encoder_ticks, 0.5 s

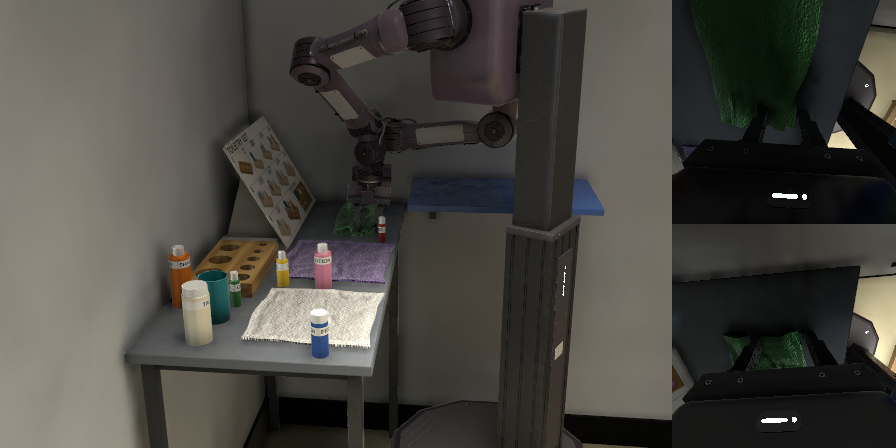R joints 5 -1 -14 81 14 -83 61, 477 -154 18, 5 -3 -100, -87 -49 -3, 63. L joints 75 6 -126 86 -52 -15 110, 366 18 18, 3 2 -100, -87 -49 -3, 45. Torso joints 870. Base. Camera -762 1599 688, 58 -75 -32, -79 -61 -2
2103,2042,1884,2968,2210,1106,2739,63,2896,2116,612,3024,1458,1881,3301,45,870,0,0,2048

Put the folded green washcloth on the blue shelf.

2111,2054,1864,2989,2221,1067,2746,64,2913,2132,627,3047,1445,1898,3303,45,870,0,0,2048
